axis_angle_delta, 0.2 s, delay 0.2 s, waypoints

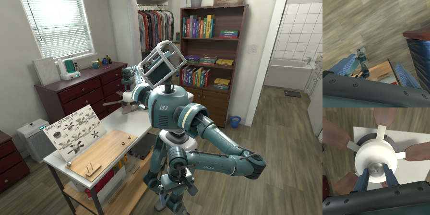R -158 -780 216, -2 0 -100, -60 80 1, 39. L 349 370 263, 1 0 -100, 93 -36 1, 110. Base. Camera 655 650 906, -57 -66 -49, -74 67 -4

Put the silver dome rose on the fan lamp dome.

right position: -0.1 0.1 -0.6; gripper: 3.6
left position: 0.0 -0.1 0.0
